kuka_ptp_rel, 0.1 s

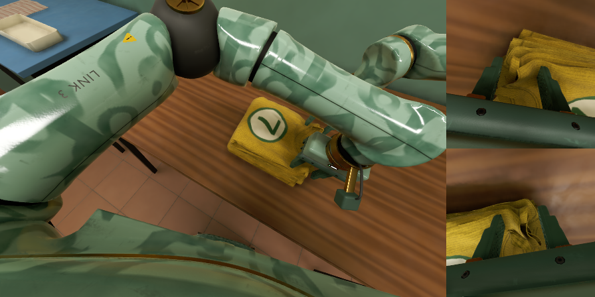R joints 124 38 -123 99 -91 73 46, 542 -185 53, -1 15 -99, -26 -96 -14, 46. L joints 113 -19 -102 85 124 -102 120, 390 -147 54, 14 11 -98, 25 96 14, 47. Torso joints 208. Base. Head 14 60. Camera 190 16 424, 48 12 -87, 24 -97 0

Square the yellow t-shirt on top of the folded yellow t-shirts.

R: PTP_REL {A1 0.14, A2 -0.28, A3 -0.27, A4 -0.27, A5 -0.03, A6 0.58, A7 -0.23}
R: GRIP(49.1)
L: PTP_REL {A1 -0.32, A2 0.11, A3 0.27, A4 -0.06, A5 -0.30, A6 0.38, A7 -0.23}
L: GRIP(50.8)
